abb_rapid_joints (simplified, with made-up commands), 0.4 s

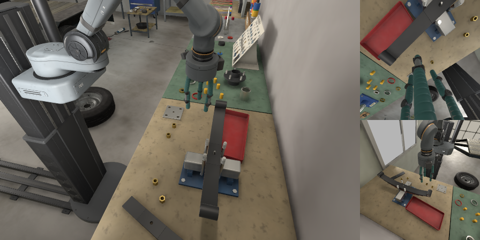R joints -1 0 31 103 -6 54 -19, 584 45 220, -1 11 -99, -1 -99 -11, 63. Torso joints 886. Base. Camera 633 -539 669, -14 72 -68, 98 21 2
MoveAbsJ [-1.1,-0.2,31.2,102.9,-5.6,54.4,-18.9], v10, fine, tool0;
g_MoveTo 62.9;
Set_torso [885.8];
Set_base [0.0,0.0,0.0];

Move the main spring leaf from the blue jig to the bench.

MoveAbsJ [5.8,0.9,41.6,84.0,-10.0,65.4,-28.7], v300, fine, tool0;
